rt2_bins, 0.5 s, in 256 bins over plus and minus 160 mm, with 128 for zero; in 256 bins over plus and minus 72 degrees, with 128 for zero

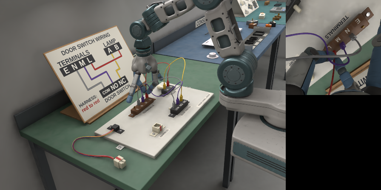R 562 153 73, 0 0 -100, 99 17 0, 0, tips 0 -9 156, 118 0 143, 0 11 156, -114 0 147. Base. Camera -187 862 601, 65 -60 -47, -70 -71 -8

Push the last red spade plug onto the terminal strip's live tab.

0 127 128 125 128 128 128 255 128 130 126 123 128 132 128 124 124 131 128 130 128 128 128
